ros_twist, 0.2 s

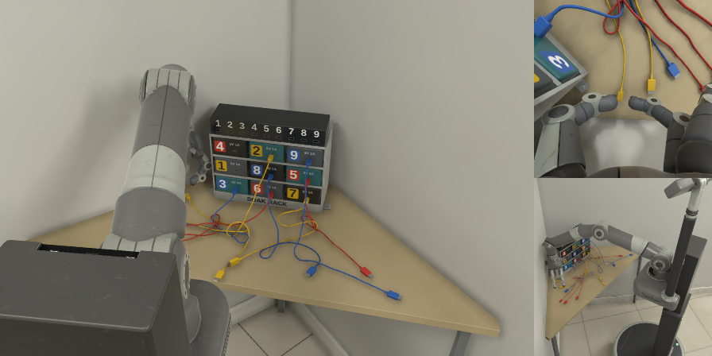R 745 140 60, -11 -4 -99, -66 75 4, 15, tips 0 -20 158, 30 125 157, 0 18 160, -30 124 158. Base. Camera -419 -239 955, 80 10 -59, 12 -99 -1

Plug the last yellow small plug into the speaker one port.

twist: {linear: {x: -0.001, y: 0.000, z: -0.109}, angular: {x: -0.06, y: -0.06, z: -0.14}}
gripper: {position: 0.015}
thumb: {thumb_x: 0.000, thumb_y: 0.000, thumb_z: 0.000}
index: {index_x: 0.000, index_y: 0.000, index_z: 0.000}
middle: {middle_x: 0.000, middle_y: 0.000, middle_z: 0.000}
ring: {ring_x: 0.000, ring_y: 0.000, ring_z: 0.000}
cmd_vel: {linear: {x: 0.000, y: 0.000}, angular: {z: 0.00}}
